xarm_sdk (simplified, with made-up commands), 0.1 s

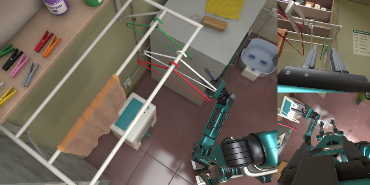R 281 39 1434, 0 0 -100, 0 -100 0, 94. L 414 210 1117, 49 50 71, 71 -70 0, 36. Camera 24 530 2088, 35 -1 -94, -19 -98 -7
right.set_servo_cartesian([281.3, 38.9, 1434.3, -179.9, -0.1, -0.1])
right.set_gripper_position(850)
left.set_servo_cartesian([413.6, 210.4, 1116.9, 0.2, -44.9, -134.6])
left.set_gripper_position(327)

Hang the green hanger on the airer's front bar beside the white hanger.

right.set_servo_cartesian([281.2, 38.9, 1434.3, -179.9, -0.1, -0.1])
left.set_servo_cartesian([449.6, 227.2, 1123.6, -0.1, -45.2, -134.6])
